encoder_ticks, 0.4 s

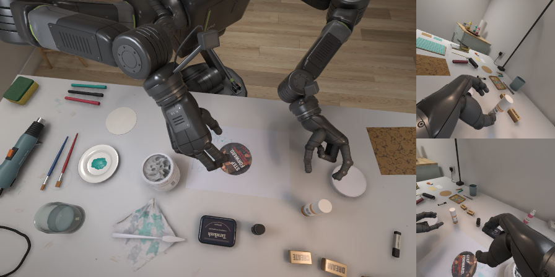R joints 15 120 24 112 -80 54 -104, 554 -327 963, 23 41 -88, 87 -49 0, 46, tips 15 17 124, 23 77 125, 6 77 125, -10 40 66, -22 39 60. L joints 115 3 -100 80 -158 62 -15, 729 -142 853, 58 -71 -40, -78 -62 -3, 50, tips 15 -14 124, 24 -79 125, 6 -79 125, -10 -40 66, -22 -39 60. Torso joints 81. Camera 689 -434 1381, -35 21 -91, 59 80 -4
2219,3413,2316,3318,1136,2665,869,46,15,17,124,23,77,125,6,77,125,-10,40,66,-22,39,60,3359,2087,910,2958,247,2759,1876,50,15,-14,124,24,-79,125,6,-79,125,-10,-40,66,-22,-39,60,81

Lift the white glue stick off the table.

2220,3413,2316,3318,1137,2665,869,45,15,16,124,23,77,125,6,77,125,-10,40,66,-21,39,60,3299,2021,901,2828,207,2699,1902,50,15,-14,124,24,-79,125,6,-79,125,-10,-41,65,-22,-39,60,81
